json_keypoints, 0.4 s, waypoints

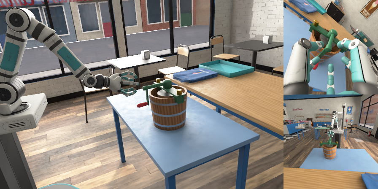R 694 -4 1034, 94 16 -29, 7 -95 -29, 67, tips 0 -42 146, 39 -13 147, 24 33 146, -24 33 146, -39 -13 146. Base. Camera 508 -1111 1412, 19 91 -37, 97 -24 -10
{"arm": {"points": [580.4, -23.6, 1069.5, 690.4, 37.0, 1047.1, 696.6, -45.7, 1021.7], "thumb": [0.0, -41.6, 146.3], "index": [39.1, -12.8, 146.6], "middle": [24.3, 33.4, 146.4], "ring": [-24.1, 33.4, 146.3], "little": [-39.1, -12.8, 146.4]}, "base": [0.0, 0.0, 0.000]}

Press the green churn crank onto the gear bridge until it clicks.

{"arm": {"points": [576.2, -24.4, 1126.7, 678.1, 35.4, 1078.1, 678.9, -49.1, 1054.7], "thumb": [0.0, -41.9, 146.3], "index": [39.7, -12.8, 146.6], "middle": [24.5, 33.9, 146.3], "ring": [-24.2, 34.0, 146.2], "little": [-39.5, -12.9, 146.4]}, "base": [-0.5, 0.0, 0.000]}
